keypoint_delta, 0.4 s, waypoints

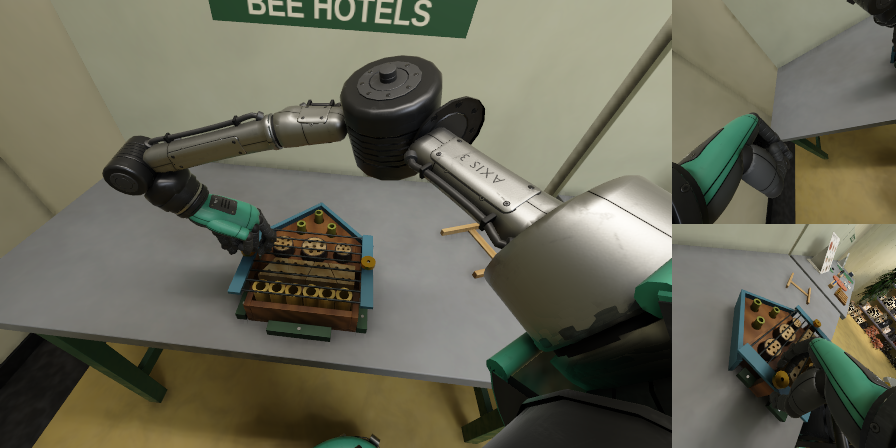R -152 397 340, 0 100 0, 99 0 16, 38, tips 15 20 124, 24 73 125, 6 73 125, -10 41 60, -22 39 54. L -471 238 80, 0 100 0, 32 0 -95, 0, tips 22 -44 80, 17 -48 125, 6 -43 74, -10 -41 66, -22 -39 60. Base. Head -28 39. Camera 510, 3 69 72, 100 -5 0

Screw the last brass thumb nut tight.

R501499501511501480487501518t501501500i500499500m500499501r500500505l500500504 L500500500t500500500i500500500m500500501r500500500l500500501 B500500500 E500500
